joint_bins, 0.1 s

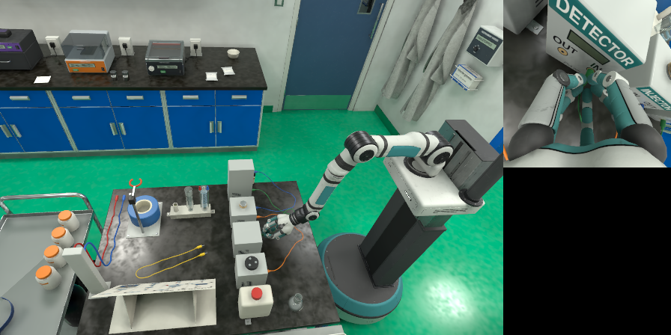R joints -7 76 93 6 -39 106, 719 60 62, 77 2 -64, -17 -96 -24, 13, tips 0 -15 147, 14 -5 147, 8 12 146, -9 12 147, -14 -5 147. Torso joints 858. Base. Camera 967 848 1330, -12 -70 -71, -99 10 8

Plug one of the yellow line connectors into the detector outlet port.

128 124 136 128 124 129 39 128 128 128 128 128 128 128 128 128 128 128 128 128 128 128 128 128 128 128
